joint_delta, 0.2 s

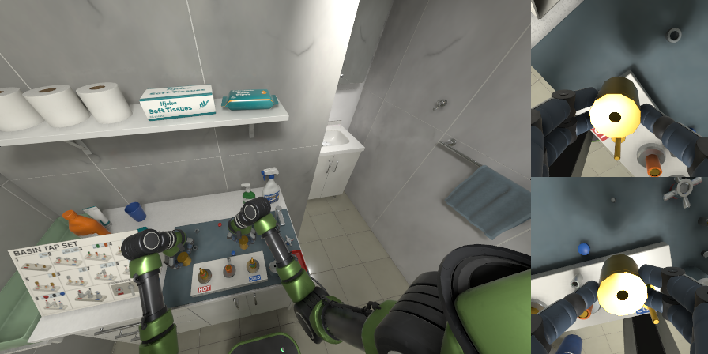R joints -22 11 108 32 -95 131, 490 8 1073, 1 -2 -100, -16 -99 2, 32, tips 0 -24 145, 12 24 146, -12 26 146. L joints 12 -1 122 30 -95 136, 468 249 1069, -2 2 -100, 75 -67 -3, 32, tips 0 24 144, 12 -26 146, -12 -26 147. Torso joints 781. Base. Camera 115 -15 1792, 71 -14 -69, -19 -98 0

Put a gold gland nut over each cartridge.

R505473609543390491485t500520493i500483495m500484495 L420469618406488681485t500480492i500518495m500517495 B500500500
